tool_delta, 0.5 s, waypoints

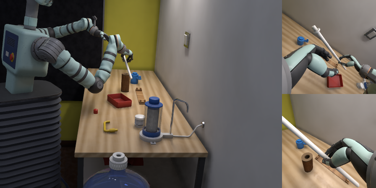R -68 397 1900, -15 82 55, 95 -4 32, 8, tips 12 28 104, 18 49 105, 3 50 105. L -193 295 1982, 46 32 -83, -72 -42 -56, 37, tips 13 -15 104, 18 -64 105, 4 -64 105. Base. Camera 640, 2 31 95, 100 -7 0

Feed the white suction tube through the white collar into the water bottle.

R557452451518536493492t502520492i499485494m500495498 L500500500500500500501t500500500i500500500m500500500 B500500500
